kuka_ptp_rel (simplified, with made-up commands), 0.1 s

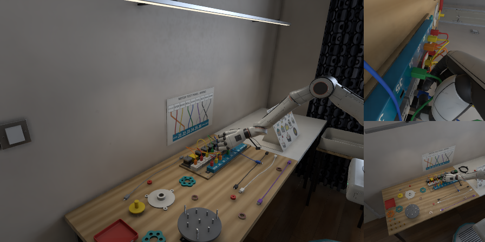R joints 8 56 87 -53 -52 -16, 871 39 59, 85 -5 -52, 9 100 4, 1, tips 23 49 156, 26 80 158, 9 64 89, -14 62 79, -31 60 72. Torso joints 536. Base. Camera 279 1203 717, 57 -75 -35, -80 -61 1

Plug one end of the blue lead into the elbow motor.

PTP_REL {A1 0.06, A2 0.02, A3 0.11, A4 0.10, A5 -0.10, A6 -0.13}
GRIP(0.0)
